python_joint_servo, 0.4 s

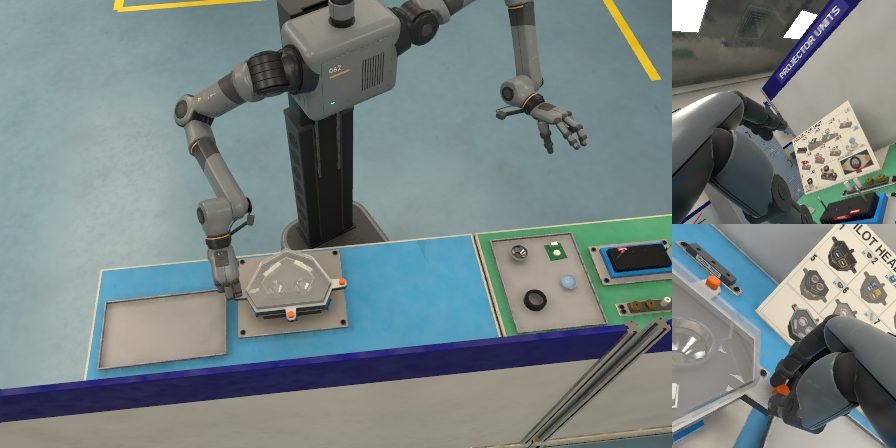R joints -40 41 18 124 29 -47 26, 373 -521 967, 11 -4 -99, 94 -33 12, 7, tips 17 36 123, 24 58 125, 6 60 124, -14 43 56. L joints 11 113 -64 112 -69 -55 172, 507 450 1107, 78 7 -62, -62 -6 -79, 96, tips 17 11 123, 29 -103 125, 6 -105 125, -13 -40 66. Torso joints 784. Base. Camera 1148 -624 2322, -50 27 -82, 50 87 -2
right.servo_j([-0.706, 0.723, 0.314, 2.160, 0.512, -0.815, 0.450])
right.gripper.move(0.007)
right.move_thumb(0.017, 0.036, 0.123)
right.move_index(0.024, 0.058, 0.125)
right.move_middle(0.006, 0.060, 0.124)
right.move_ring(-0.014, 0.043, 0.056)
left.servo_j([0.185, 1.964, -1.111, 1.963, -1.196, -0.962, 3.007])
left.gripper.move(0.096)
left.move_thumb(0.017, 0.011, 0.123)
left.move_index(0.029, -0.103, 0.125)
left.move_middle(0.006, -0.105, 0.125)
left.move_ring(-0.013, -0.040, 0.066)
torso.move(0.784)
base.move(0.000, 0.000, 0.000)

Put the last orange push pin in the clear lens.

right.servo_j([-0.699, 0.721, 0.304, 2.144, 0.510, -0.808, 0.447])
right.gripper.move(0.000)
right.move_thumb(0.022, 0.063, 0.111)
right.move_index(0.023, 0.041, 0.118)
right.move_middle(0.006, 0.048, 0.118)
right.move_ring(-0.013, 0.043, 0.056)
left.servo_j([0.185, 1.965, -1.110, 1.964, -1.195, -0.961, 3.005])
left.move_index(0.029, -0.104, 0.125)
left.move_ring(-0.013, -0.041, 0.066)
